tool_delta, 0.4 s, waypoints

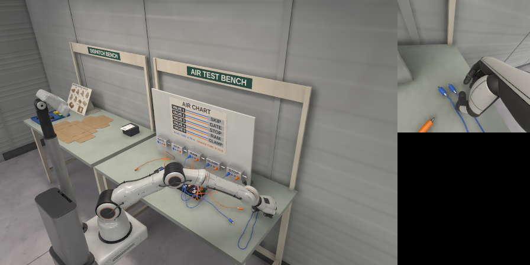R 353 1190 1245, -6 93 36, 99 0 14, 14, tips 24 42 154, 24 92 156, 9 62 106, -14 57 94, -30 56 85. Base. Camera 2063, -1 46 89, 100 2 0

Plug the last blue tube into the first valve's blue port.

R507499503499501502499t500501500i500500500m500500499r500500499l501500500 B500500500
